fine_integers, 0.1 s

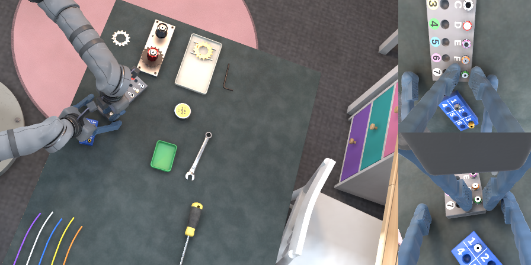R 629 80 23, 26 70 -67, 94 -35 0, 105. L 653 86 31, 0 0 -100, 89 -46 0, 15. Camera 875 -466 1576, 3 37 -93, 91 37 18
62878,7969,2277,-20611,-14338,-9212,10486,65291,8629,3140,26823,16305,-33,1457

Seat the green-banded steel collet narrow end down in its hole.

62873,7973,2282,-20607,-14338,-9213,10486,65281,8618,2717,26810,16305,-6,1457
